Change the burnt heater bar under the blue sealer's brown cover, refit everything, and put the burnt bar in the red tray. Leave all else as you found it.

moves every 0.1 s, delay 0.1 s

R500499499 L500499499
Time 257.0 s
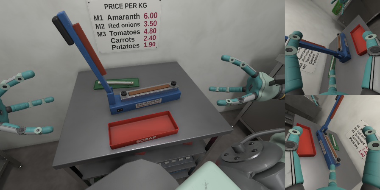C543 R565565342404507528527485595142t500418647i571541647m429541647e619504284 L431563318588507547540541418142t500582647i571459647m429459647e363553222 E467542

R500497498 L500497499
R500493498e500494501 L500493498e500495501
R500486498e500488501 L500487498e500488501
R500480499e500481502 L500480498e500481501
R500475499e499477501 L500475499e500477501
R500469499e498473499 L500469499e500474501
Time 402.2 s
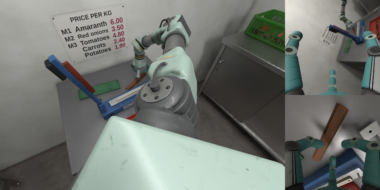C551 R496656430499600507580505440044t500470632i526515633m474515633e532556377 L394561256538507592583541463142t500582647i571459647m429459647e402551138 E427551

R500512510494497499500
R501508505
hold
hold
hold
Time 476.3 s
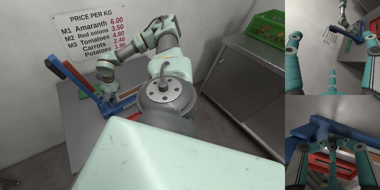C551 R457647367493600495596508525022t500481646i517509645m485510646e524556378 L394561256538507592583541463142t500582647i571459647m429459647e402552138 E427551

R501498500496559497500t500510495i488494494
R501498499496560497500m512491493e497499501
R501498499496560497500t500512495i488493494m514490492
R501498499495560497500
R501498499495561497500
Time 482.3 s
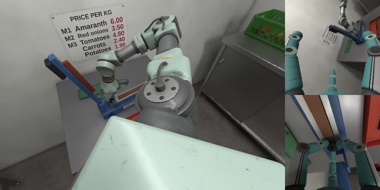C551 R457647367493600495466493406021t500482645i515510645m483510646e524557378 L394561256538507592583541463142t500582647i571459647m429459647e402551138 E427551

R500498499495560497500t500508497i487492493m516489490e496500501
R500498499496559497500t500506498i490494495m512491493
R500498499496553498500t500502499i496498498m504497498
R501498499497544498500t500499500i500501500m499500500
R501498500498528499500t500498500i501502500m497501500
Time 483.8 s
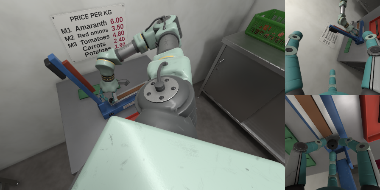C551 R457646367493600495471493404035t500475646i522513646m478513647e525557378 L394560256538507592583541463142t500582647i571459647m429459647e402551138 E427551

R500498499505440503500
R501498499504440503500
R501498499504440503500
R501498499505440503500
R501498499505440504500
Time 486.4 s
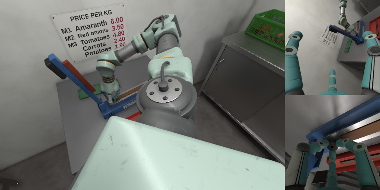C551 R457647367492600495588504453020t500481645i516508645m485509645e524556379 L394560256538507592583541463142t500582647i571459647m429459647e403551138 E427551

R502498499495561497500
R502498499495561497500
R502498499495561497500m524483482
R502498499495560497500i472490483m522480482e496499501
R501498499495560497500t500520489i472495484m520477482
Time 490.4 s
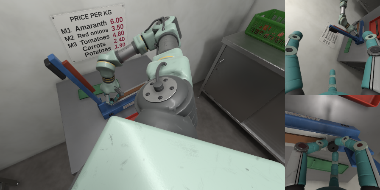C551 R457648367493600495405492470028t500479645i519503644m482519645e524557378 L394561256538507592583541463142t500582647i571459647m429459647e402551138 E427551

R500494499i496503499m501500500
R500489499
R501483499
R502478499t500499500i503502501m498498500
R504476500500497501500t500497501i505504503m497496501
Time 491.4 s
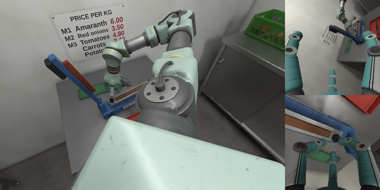C551 R464635372478597493421478442035t500475646i522512646m478514646e542550375 L394561256538507592583541463142t500582647i571459647m429459647e402551138 E427551

R527494516508465526500e547487480
R523496514510468524500e540493481
R519497513511472521500
R518497512513473519500
R519498512516471517500e525510485
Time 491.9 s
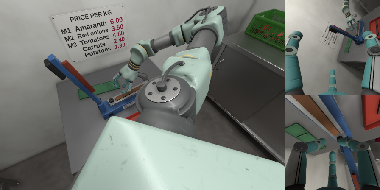C551 R472634378452587488464468412035t500474647i522512646m477513646e557546368 L394561256538507592583541463142t500582647i571459647m429459647e402552138 E427551

R521498512520468515500e526516484
R523498514524464512500
R526497516529459510500
R527497517532456507500
R528498517534455506500e514511488
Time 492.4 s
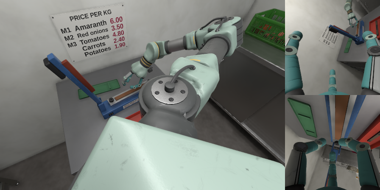C551 R482632385441580487521499402035t500474647i522512646m477513646e569551360 L394560256538507592583541463142t500582647i571459647m429459647e402551138 E427551

R527498517534455503500e509508492
R527499517533455500500e504504496
R525498516530457494500e497493503
R523499515527459489500
R522500514524461484500
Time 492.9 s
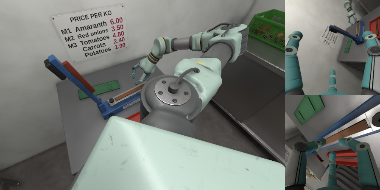C551 R494633393450586489576539448035t500474647i522512646m477513646e572555357 L393561256538507592583541463142t500582647i571459647m429459647e402552138 E427551

R520499514521463481500
R520499514517464479500
R521500514514465478500e477486516
R523502515511466479500e479492514
R524504516509467481500
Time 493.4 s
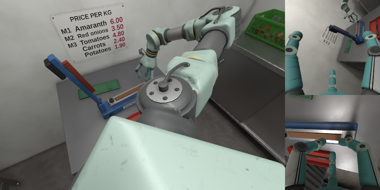C551 R504634400483598496598518511035t500474647i522513646m477513646e565545363 L394561256538507592583541463142t500582647i571459647m429459647e402552138 E427551

R521504514506474487500
R516504510503482492500
R510503505501490497500
hold
hold
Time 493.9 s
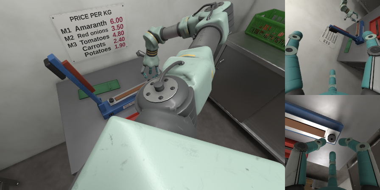C551 R512636406499600499590501543035t500474647i522513646m477513646e560543366 L394560256538507592583541463142t500582647i571459647m429459647e402551138 E427551

hold
R500501499
R500504499
R500511499
R500516498501500500500
R500520498
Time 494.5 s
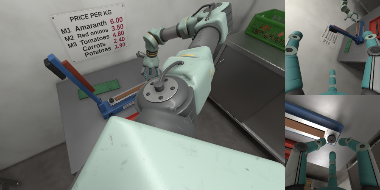C551 R512638406499600499590501543035t500474647i522513646m477513646e559544366 L394560256538507592583541463142t500582647i571459647m429459647e402552138 E427551

R500520498
R501516498
R501510498
hold
hold
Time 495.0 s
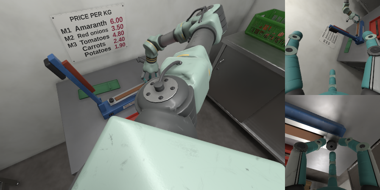C551 R512647406499600500590500543035t500474647i522513646m477513646e556546368 L394560256538507592583541463142t500582647i571459647m429459647e402552138 E427551

R501499499
Rt500505500i497498500m503498500
Rm504498500
Rt500506500i496498500m504498500
Rt500501499i496498500m504498500
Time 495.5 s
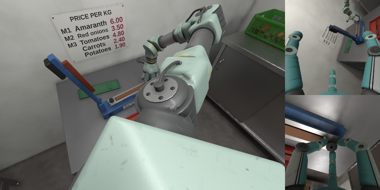C551 R512647406499600500590500543028t500478647i519511646m481511646e556546369 L394560256538507592583541463142t500582647i571459647m429459647e402552138 E427551

Rt500502499i499499500m502499500
Rt500508497i493496497m508495497
Rt500515494i486492492m515491492
Rt500512495i489494494m512493493
Rt500513494i489494494m513492492
Rt500515493i488493493m515491491
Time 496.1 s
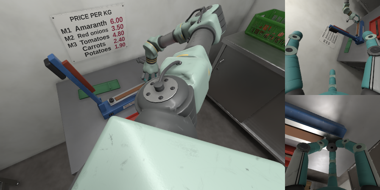C551 R512648405499600500590501543022t500480646i515509645m483510646e556546369 L394560256538507592583541463142t500582647i571459647m429459647e402551138 E427551

Rt500516492i485491491m517489490
Rt500519491i483490489m520488488
Rt500521490i480488487m522486486
Rt500522489i479487486m524486484
R501497500500502499500
R501497500500515499500t500521489m523486485
R502497500500530500500
R502497500500547500500i480488487m522486485e502502499
R502497500500557500500
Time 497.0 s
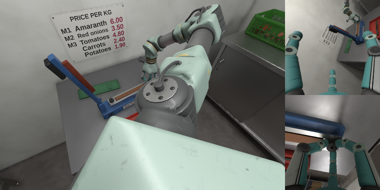C551 R512648405500600500598500521020t500481646i515506644m485511645e555546369 L394560256538507592583541463142t500582647i571459647m429459647e402551138 E427551

R502497499500563500500t500520490i479492488m519484486
R502497499501565500500e502505500
R502497499500566500500
R502497499500566500500t500519490i478493488m518482486
R502498499500565500500
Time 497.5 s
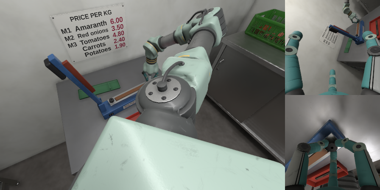C551 R512648405499600500572500431020t500481646i516506644m485512645e557548368 L394561256538507592583541463142t500582647i571459647m429459647e402552138 E427551

R501497498500565500500t500518491i479494488m517482487e501504500
R501497498500566500500
R501497499500566500500
R500497499499565500500i478495488m516480487e501505501
R500498499499565500500i477497488
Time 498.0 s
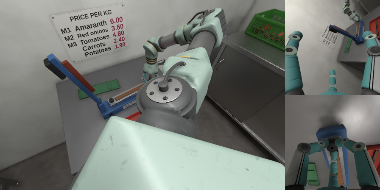C551 R512648405500600500479500402020t500482646i516505644m486513645e558548367 L394560256538507592583541463142t500582647i571459647m429459647e402551138 E427551

R500497499500566500500
R499498499500566500500t500516492i476500489m513476487e500504501
R499497499500566500500i476502489m511474487
R499497499500563500500t501515492i476504489m509473488
R499497499500551500500t501515493i475506490m507473489
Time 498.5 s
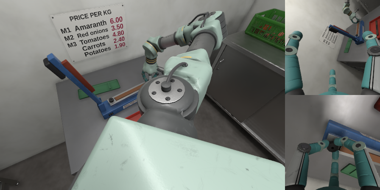C551 R512647405500600500406500465020t500482646i518502644m490516645e558550367 L394560256538507592583541463142t500582647i571459647m429459647e402551138 E427551

R499497500500537501500t501514493i475507490e500505500 Le500500502
R499497500500527501500
R499498500500523501500t501515492i476508490m506473489
R500498502500522500500t501516492i480505491m505474490
R501498503500524500500t501516492i481504492
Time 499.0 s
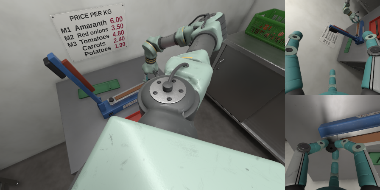C551 R511647405500600500401500517019t500481646i513506643m490515644e559551367 L394560256538507592583541463142t500582647i571459647m429459647e402551138 E427551

R501497503500530500500t501516492m505473490
R502497503501534501500t501517492e501505498
R502497503501527501500t501517492
Rt501516492m502473491
R501499499500499500500t502515493i481507493m499474493 L502499499
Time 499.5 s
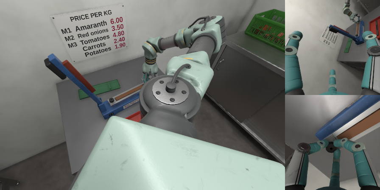C551 R511648405500600499416500554018t500481646i514503643m495517643e559553367 L394561256538507592583541463142t500582647i571459647m429459647e402552138 E427551

Rt502515493
Rt502515493 L501498499
Rt502518492i483507494m503473491
Rt502517492m505473491
R501499500500500500500t502516493i486508496m504474492
R501499500t502515492i486508495m504473491
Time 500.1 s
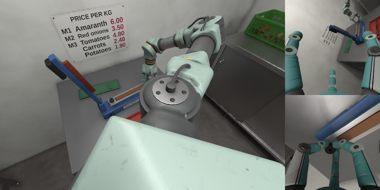C551 R511648404500600499414501552015t500482646i510503643m491516644e559553367 L394561256538507592583541463142t500582647i571459647m429459647e402551138 E427551

Rt502515493
Rt502516493i490504496
Rt502516492i497497498
R501499499t502517492i498496499
Rt502517492i498496499
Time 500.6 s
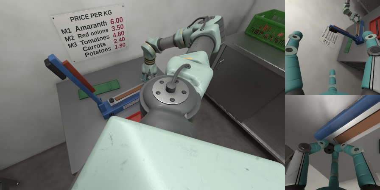C551 R510648404500600499414501552015t500481647i504510642m490514644e559553367 L394561256538507592583541463142t500582647i571459647m429459647e402551138 E427551

Rt502517491m505476491
Rt502517491i499496498
R501498499t502518491
Rt502518492i499496499
Rt501518491i500496499
Rt501518491
Rt501518491i500495499m505477492
R503498500t501510496i500498500m503489497
R505498501501501500500t500500501i500501500m501500500
R506498502t500498500i501502500m499500500
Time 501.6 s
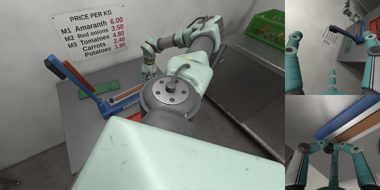C551 R510648404500600499414501551015t500480647i505508642m490514645e558553367 L394561256538507592583541463142t500582647i571459647m429459647e402551138 E427551

Rt500497500i502501500m497500500
Rt500496499i502501500m495500500
Rt500495499i508503501m491501501
Ri512503502m488499501
Rt500499500i515503503m488498502
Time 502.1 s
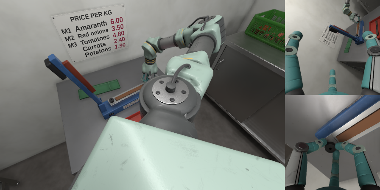C551 R511648404500600499415501552025t500475647i510511643m487518645e559553367 L394561256538507592583541463142t500582647i571459647m429459647e402551138 E427551

R501498498i509501502m493496501
Rm498497501
R500497498i502500501
R500497499i501500501
R501492499
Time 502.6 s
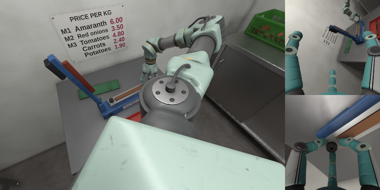C551 R511648404500600499415501552036t500474647i522513646m477513646e559553367 L394561256538507592583541463142t500582647i571459647m429459647e402551138 E427551

R501485499
R501484499
R501489499e499490502
Re493486504 Le498499502
Re490483505
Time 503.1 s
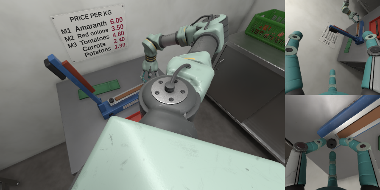C551 R511644404500600499415500552036t500474647i523513647m478513647e560551366 L394561256538507592583541463142t500582647i571459647m429459647e402551138 E427551

R500499499e488484506
Re489484505
Re489486505
Re489488505
Re490488504
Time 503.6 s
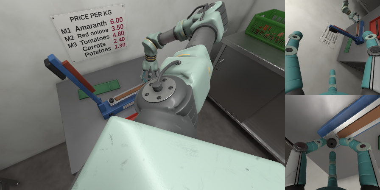C551 R511643404500600499415501552036t500474647i523513647m478513647e556543368 L394560256538507592583541463142t500582647i571459647m429459647e402551138 E427551

Re489487504
Re489489504
Re488488504
Re489491504
Re487489504
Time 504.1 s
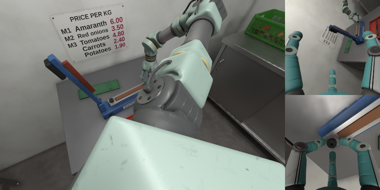C551 R511643404500600499415501552036t500474647i523513647m478513647e552538370 L394561256538507592583541463142t500582647i571459647m429459647e402551138 E427551

Re487490504
Re488490503
Re488491503
Re487491503
Re486490503
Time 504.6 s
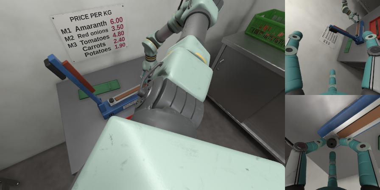C551 R511643404500600499415501552036t500474647i523513647m478513647e545532371 L394561256538507592583541463142t500582647i571459647m429459647e402551138 E427551

Re484491504
Re485491503
Re484491503
Re484492503
Re484493503
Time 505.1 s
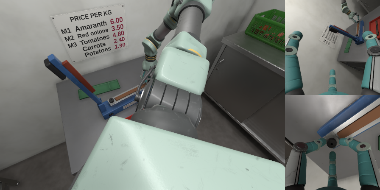C551 R511643404500600499415501552036t500474647i523513647m478513647e538527373 L394560256538507592583541463142t500582647i571459647m429459647e402551138 E427551

Re483493503
Re483493502
Re482493502
Re483494502
Re483495502
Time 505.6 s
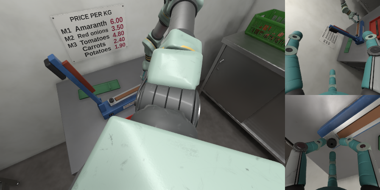C551 R511643404500600499415501552036t500474647i523513647m478513647e532524373 L394560256538507592583541463142t500582647i571459647m429459647e402551138 E427551

Re483495502
Re483497502
Re483496501
Re484497501
Re484498501
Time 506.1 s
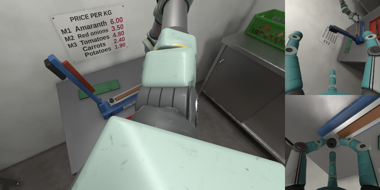C551 R511643404500600499415501552036t500474647i523513647m478513647e525522374 L394561256538507592583541463142t500582647i571459647m429459647e402551138 E427551

Rt500499500m499500500e484497501
R502491497502497500500t500491500i508504500m492504500
R503481494506492500500t500482500i515508500m485509500
R506471489513485499500t500480500i518510500m482510500
R508467483520479498500
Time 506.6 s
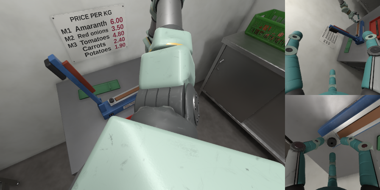C551 R512641404500600502413499549051t500466647i529516647m472516647e520518373 L394561256538507592583541463142t500582647i571459647m429459647e402551137 E427551

R509466479525476496500e463463482
R509469478527475494500e459474485
R511471479528476492500i501501500m499501500e464486490
R513471478527477490500e471495495
R514475478523480490500e480502500
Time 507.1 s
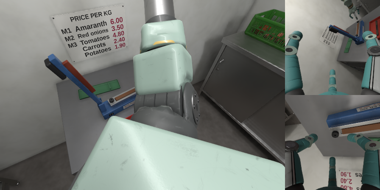C551 R515627397500593538401494513079t500452647i541524647m459524647e506504367 L394561256538507592583541463142t500582647i571459647m429459647e402551138 E427551

R512484481515485492500
R509493486507491495500
hold
hold
hold
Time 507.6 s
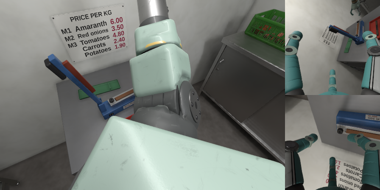C551 R520621390499582557400505492080t500452647i541524647m459524647e502505367 L394561256538507592583541463142t500582647i571459647m429459647e402551138 E427551

hold
hold
hold
hold
hold
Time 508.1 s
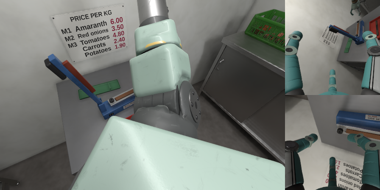C551 R520621390499582557400505492080t500452647i541524647m459524647e502505367 L394561256538507592583541463142t500582647i571459647m429459647e402551138 E427551

hold
hold
hold
hold
hold
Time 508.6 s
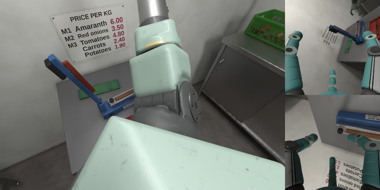C551 R520621390499582557400505492080t500452647i541524647m459524647e502505367 L394561256538507592583541463142t500582647i571459647m429459647e402551138 E427551

done
